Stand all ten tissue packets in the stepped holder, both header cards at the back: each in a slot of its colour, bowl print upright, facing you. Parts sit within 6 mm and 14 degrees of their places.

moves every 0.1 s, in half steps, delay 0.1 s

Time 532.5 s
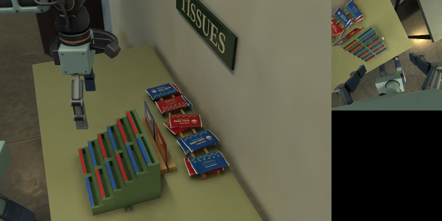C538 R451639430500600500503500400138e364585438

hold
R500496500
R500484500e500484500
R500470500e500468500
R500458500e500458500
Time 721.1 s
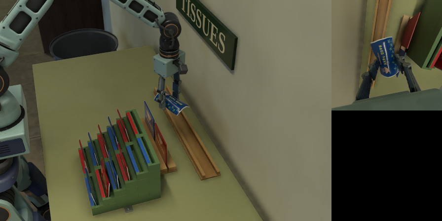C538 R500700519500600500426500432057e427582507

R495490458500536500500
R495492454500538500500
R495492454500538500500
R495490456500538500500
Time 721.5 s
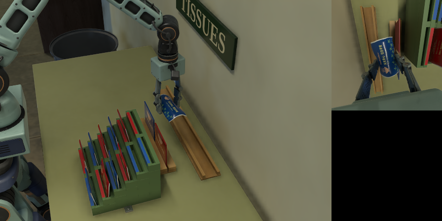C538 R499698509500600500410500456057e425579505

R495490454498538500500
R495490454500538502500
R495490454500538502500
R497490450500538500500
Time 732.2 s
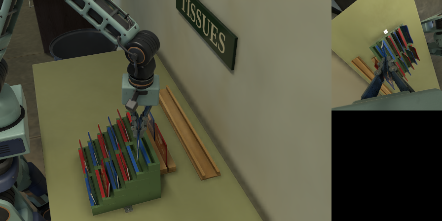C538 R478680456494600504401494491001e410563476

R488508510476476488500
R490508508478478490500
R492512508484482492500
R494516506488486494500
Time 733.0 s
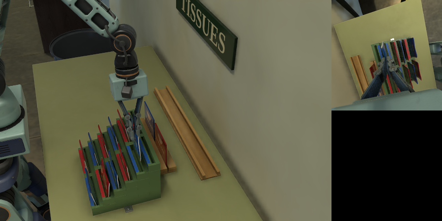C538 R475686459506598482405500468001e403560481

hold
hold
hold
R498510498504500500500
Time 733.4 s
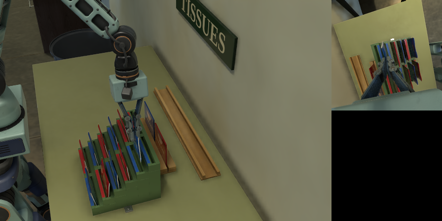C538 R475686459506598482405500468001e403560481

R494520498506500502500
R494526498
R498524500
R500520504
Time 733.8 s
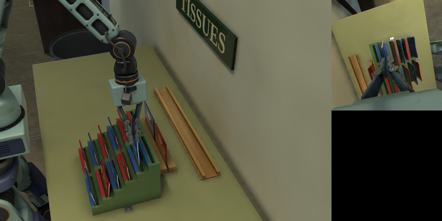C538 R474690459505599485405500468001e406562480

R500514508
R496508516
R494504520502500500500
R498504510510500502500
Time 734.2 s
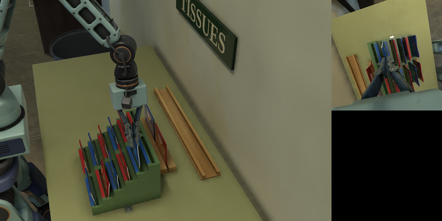C538 R473693461505599485405500468001e407562481

R502508496518500504500
R504514488524500506500
R504516488524500508500
R506518490520502504500
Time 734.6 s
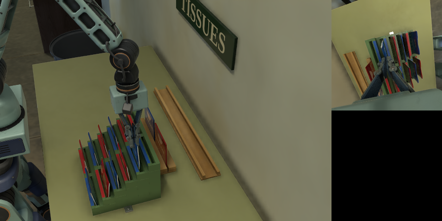C538 R474695460502600498405501469001e412564475

R504518492514502500500
R500514492508508496500
R500510494504512494500
R500506496502510496500
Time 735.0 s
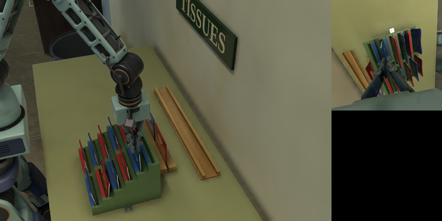C538 R474699458502600507404504473001e414565471

R500502498502506496500
R500502498500504498500
hold
hold
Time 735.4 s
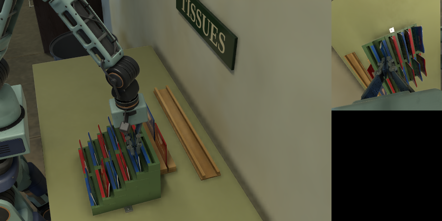C538 R474699458505600508403507477001e414565471

hold
R500500500500500500508
hold
hold
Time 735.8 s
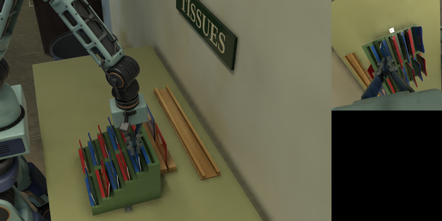C538 R474699458505600508403506477010e414565471

hold
hold
R500490500
R500476502
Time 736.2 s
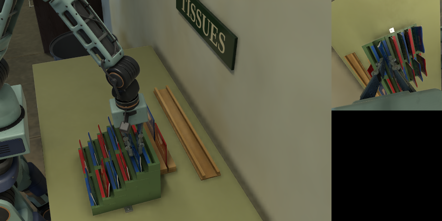C538 R474699458505600508403506477014e413564471

R506456514500498502500
R517440532498496502522
R531452553496496502500
R544478573494494502500
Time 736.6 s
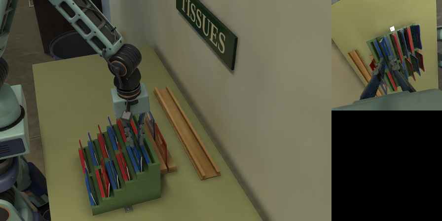C538 R477689463504600507403506476016e408562475

R550508583494494504500
R550524583494494504500
R544536575494492502500
R535544563496494500500
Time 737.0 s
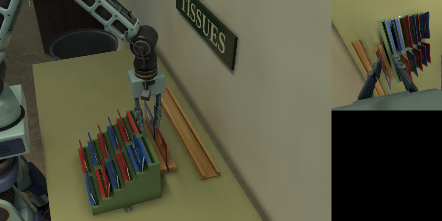C538 R487691481501600502404501471036e418568483

R525548545498496500500
R517548528498498500500
R508538514
R502524504
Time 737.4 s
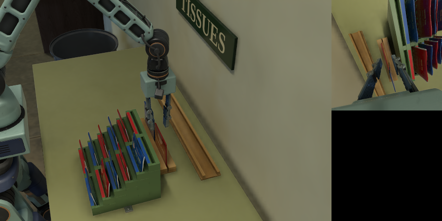C538 R492701489500600500405500468036e425574488

R500512500
hold
R500500500
hold
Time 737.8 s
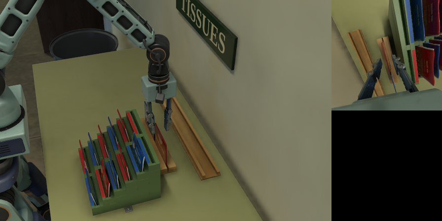C538 R492703490500600500405500468036e426574488

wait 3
R500502500
R502516500
R504530502500500502480
R504540502
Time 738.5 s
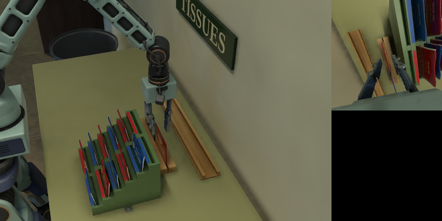C538 R493707490500600500405500468034e428576489

R502544502
R500534502
R502520500
R500510500
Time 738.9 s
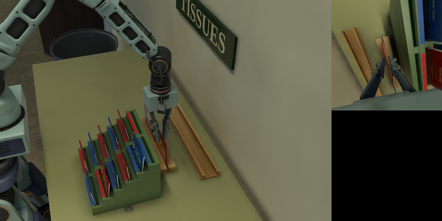C538 R493714490499600500405499468016e432580489

hold
R500500500
R500500500500500498484
hold
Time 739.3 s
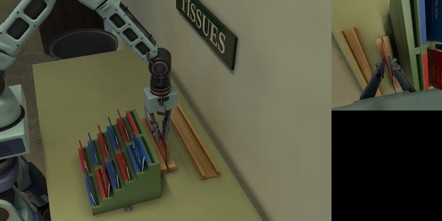C538 R493715490500600500405500468014e432580489

R500500500500500500500
hold
hold
hold
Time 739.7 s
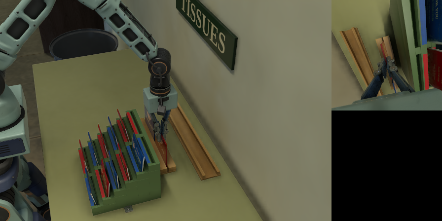C538 R493715490500600500405500468003e432580490

R500498500
R500490500
R500478500
R500458500
R500438500
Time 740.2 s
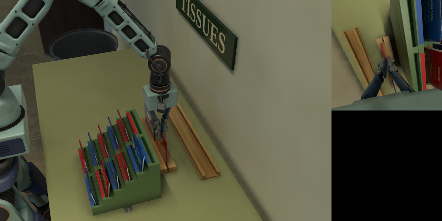C538 R493710490500600500405500468003e430577489

R500420500
R498406500
R492402500
R480404504498500500500
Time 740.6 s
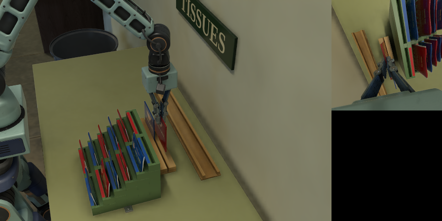C538 R492690490500600500405500468003e419569487

R460416511494500500500
R444430515490500498500
R438446517488500498500
R436460517490500498500
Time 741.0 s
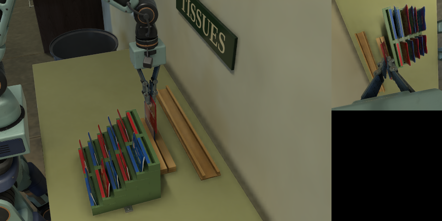C538 R482674493502600494405500468003e403561486

R446478515492500498500
R458492511492500500500
R474504509
R490510504
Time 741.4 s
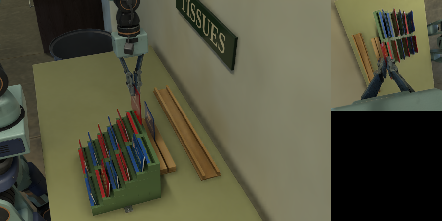C538 R472671496504599489405500468003e395558485

R498510500
R500504500
hold
hold
hold
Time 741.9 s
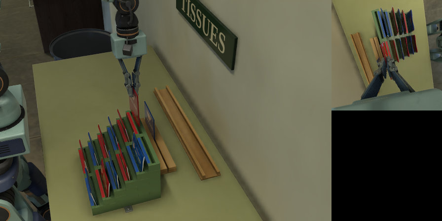C538 R472672496503599489405499468003e395558485

R500510500500502498500
R500520500
R498524500
R498522502504500500500
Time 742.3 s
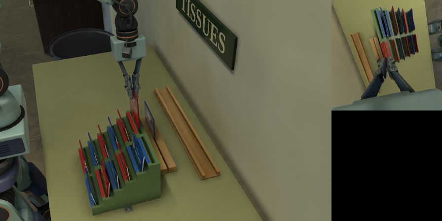C538 R472676496504599489405500469003e396559486

R500518498508500502500
R504514492512500504500
R504512490514500506500
R504512490512500504500
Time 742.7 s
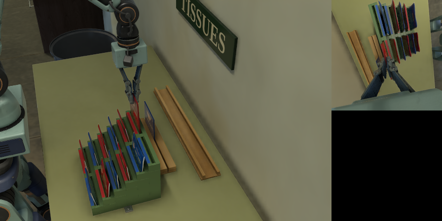C538 R472679495501600497405500469003e399559485

R502516492
R500520496502500500500
R500518500
R500514500
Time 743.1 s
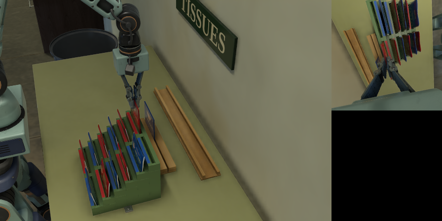C538 R472683494501600500405500469003e401560485

hold
hold
hold
R500500500500500500510
R500500500500500500508
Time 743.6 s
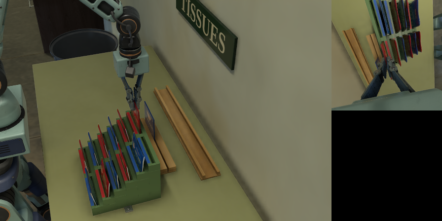C538 R472684493501600500405500469003e402560485

hold
hold
R500490500
R502474502
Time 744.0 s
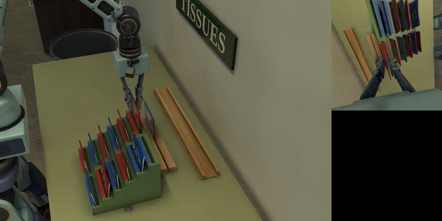C538 R472684493501600500405500469014e401560485

R506460518500500500522
R515450548
R526460577
R532484593500498500500
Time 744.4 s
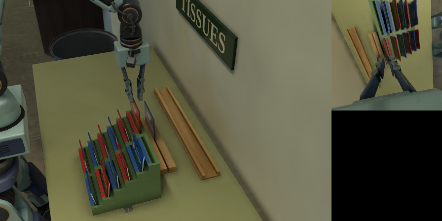C538 R475674500501600500405501469028e400560486

R530522589
R523560568
R515586546
R509598526
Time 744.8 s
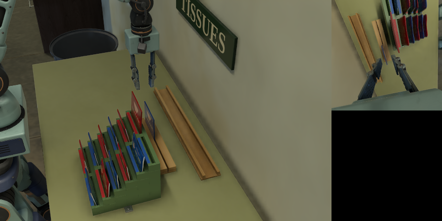C538 R480682518500600499405500468036e410566496

R504588514
R502574508
R502552504
R500536502
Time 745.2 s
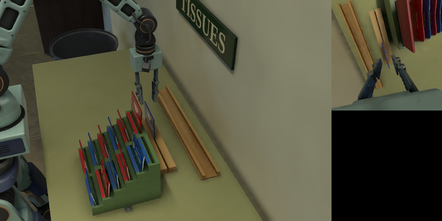C538 R481700521500600500405500468036e418572501

R500520500
hold
hold
hold
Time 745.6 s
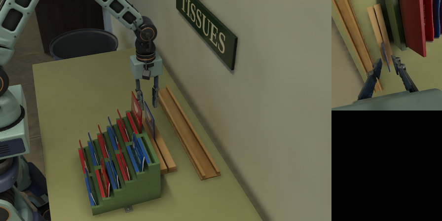C538 R481704521501600500405501468036e419573501

hold
hold
R504514502500500502500
R506530504500500502480
R504544502
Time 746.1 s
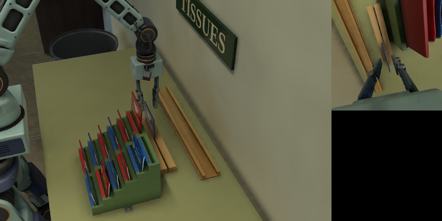C538 R482707521500600500405500468034e421575502

R502544502
R500534500
R500522500
R500510500
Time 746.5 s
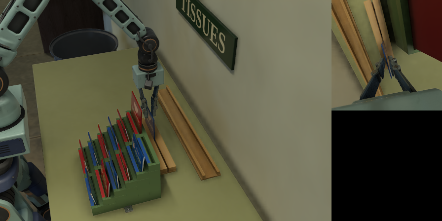C538 R482714522500600500405500468016e425579504

hold
R500500500500500500484
hold
hold
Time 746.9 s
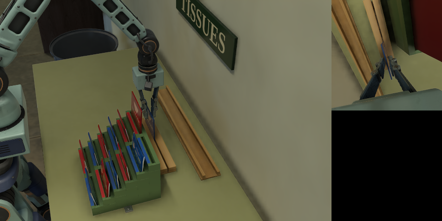C538 R482715522500600500405500468009e425579504

hold
hold
hold
R500498500
R500488500
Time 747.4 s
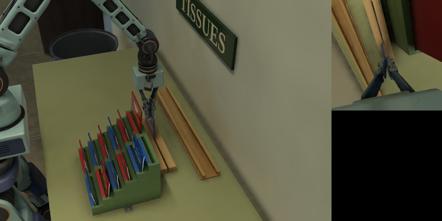C538 R482715522500600500405500468003e425579504

R500474500
R500452498
R500434492
R500416478498500500500
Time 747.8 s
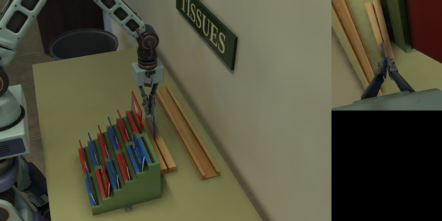C538 R482707521500600500405500468003e420574501

R499408462
R499410446496500500500
R501414436496500500500
R501416432496500500500
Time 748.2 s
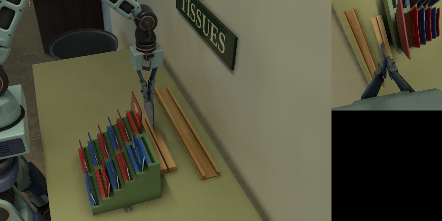C538 R482687512501600498405500468003e410565493

R501418434496500500500
R501418434494500500500
R501416432494500500500
R501418430494500500500
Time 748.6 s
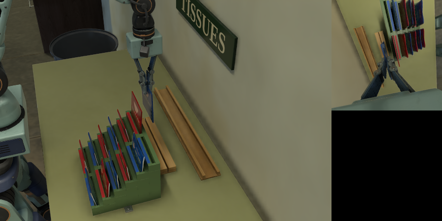C538 R482668497501600495405500468003e401560486

R501424430496500500500
R502436420494500498500
R502456408494500498500
R502494406494500498500
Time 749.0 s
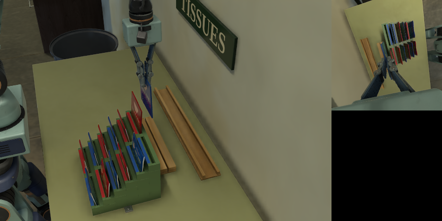C538 R483653480503600492405500468003e396558480

R502530412494502500500
R501560442
R499574472498500498500
R500568490
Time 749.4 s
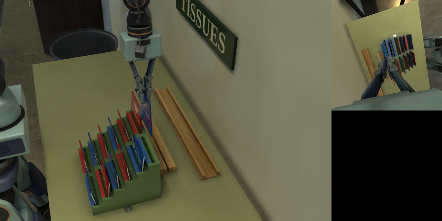C538 R483661464503599489405499469003e400559479

R500552496
R500536498
R500524500
R500510500
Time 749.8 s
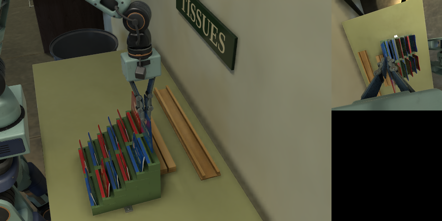C538 R483672463504599489405500468003e403560480

hold
R500500500
hold
hold
R500510500498500500500
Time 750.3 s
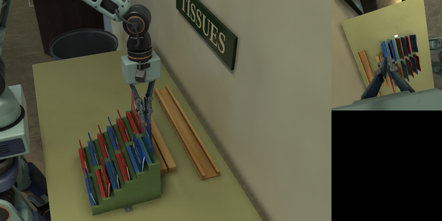C538 R483672463504599489405500468003e403560480

R502518498
R502522500502500500500
R500522502504500502500
R500520498508500504500
